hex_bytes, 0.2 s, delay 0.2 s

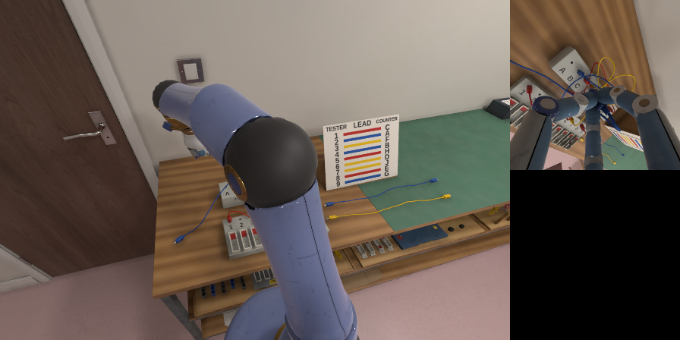R -133 443 549, 15 89 44, 71 -40 58, 4, tips 0 -6 143, 11 5 145, -11 4 145. Base. Head -15 44. Camera 1509, 0 69 72, 100 0 0

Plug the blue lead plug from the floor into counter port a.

7BA72CA1E72D78C750DFC8008008007F37F37F38008007F4800800800800800
